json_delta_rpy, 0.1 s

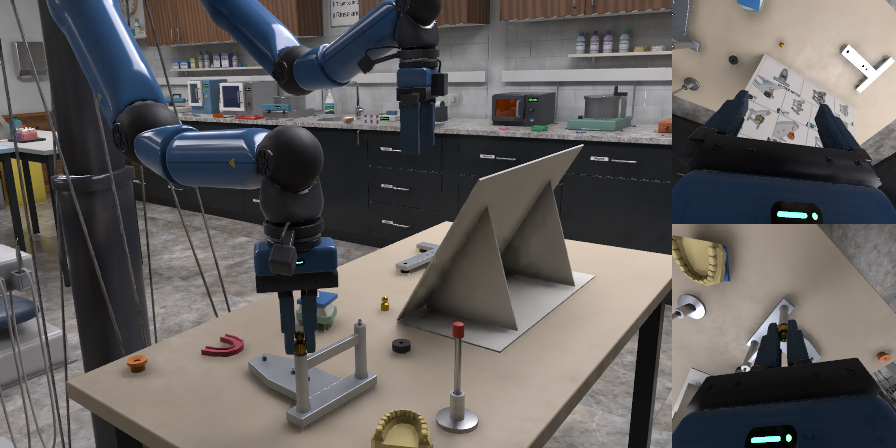R 575 -433 111, 0 0 -100, -88 -48 0, 14. L 624 -39 301, 0 0 -100, 0 100 0, 94. Base. Camera 884 -1060 439, -36 90 -25, 93 37 -4

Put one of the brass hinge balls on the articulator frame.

{"right": {"position": {"x": 0.0, "y": 0.0, "z": 0.5}, "rotation": {"roll": -0.1, "pitch": 0.1, "yaw": -11.9}, "grip": 0.00}}
